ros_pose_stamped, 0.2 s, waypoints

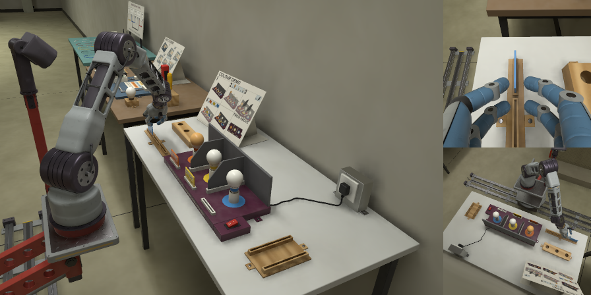R 723 560 106, 0 63 -78, 100 2 1, 18, tips 18 -17 147, 18 17 147, -18 17 147, -18 -18 147. Camera 277 -1055 807, 40 79 -46, 90 -44 2
pose: {position: {x: 0.7226, y: 0.5597, z: 0.1056}, orientation: {x: -0.659, y: -0.674, z: -0.238, w: 0.236}}
gripper: {position: 0.0184}
thumb: {thumb_x: 0.0181, thumb_y: -0.0173, thumb_z: 0.1468}
index: {index_x: 0.0184, index_y: 0.0171, index_z: 0.1469}
middle: {middle_x: -0.0184, middle_y: 0.0173, middle_z: 0.1469}
ring: {ring_x: -0.0184, ring_y: -0.0178, ring_z: 0.1467}

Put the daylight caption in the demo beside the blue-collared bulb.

pose: {position: {x: 0.7237, y: 0.5767, z: 0.1027}, orientation: {x: -0.663, y: -0.666, z: -0.245, w: 0.237}}
gripper: {position: 0.0186}
index: {index_x: 0.0184, index_y: 0.0170, index_z: 0.1469}
middle: {middle_x: -0.0184, middle_y: 0.0172, middle_z: 0.1470}
ring: {ring_x: -0.0184, ring_y: -0.0177, ring_z: 0.1468}
